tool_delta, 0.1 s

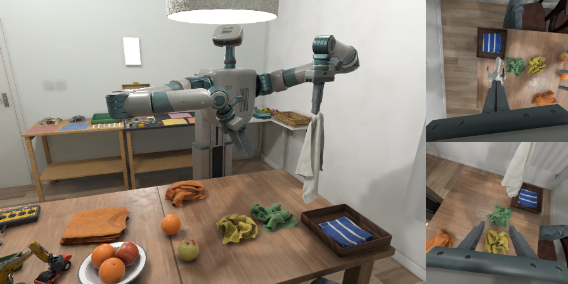R 131 366 993, 45 87 23, 46 0 -89, 70. L 435 220 1090, 0 100 0, -86 0 -52, 2. Base. Camera 712, 0 32 95, 100 0 0

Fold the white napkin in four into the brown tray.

R500500500 L499500501500500500498 B500500500
